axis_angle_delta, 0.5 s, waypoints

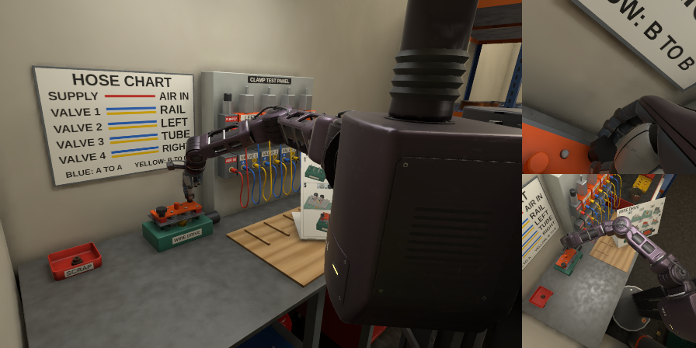R 479 -585 122, 0 1 -100, 43 -90 -1, 25, tips 12 19 104, 20 56 106, 5 57 105, -8 34 54, -18 33 49. Base. Camera 203 325 497, 4 -95 -30, -100 -5 4

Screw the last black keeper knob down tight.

position: 0.1 0.0 0.0; rotation: -0.01 0.00 -1.00 47.1; gripper: 1.0; thumb: 0.2 1.2 -0.3; index: -0.2 -0.7 -0.2; middle: 0.0 -0.6 -0.2; ring: 0.0 0.0 -0.3; little: 0.0 0.0 -0.3
base: 0.0 0.0 0.0
